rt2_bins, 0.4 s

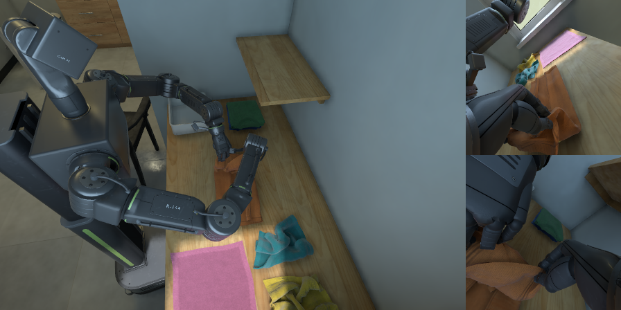R 556 -11 105, 1 0 -100, 37 93 0, 0, tips 13 31 104, 19 43 106, 4 42 107, -11 38 102, -24 40 92. L 434 7 105, 0 0 -100, -12 99 0, 0, tips 12 -30 105, 17 -43 106, 7 -43 105, -11 -39 103, -23 -39 92. Base. Camera 288 -561 864, 21 59 -78, 95 -32 2

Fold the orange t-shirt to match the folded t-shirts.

0 120 85 132 128 129 126 255 128 128 128 128 128 128 128 128 128 128 128 128 128 128 128 119 83 132 127 128 130 255 128 128 128 128 128 128 128 128 128 128 128 128 128 128 128 128 128 128
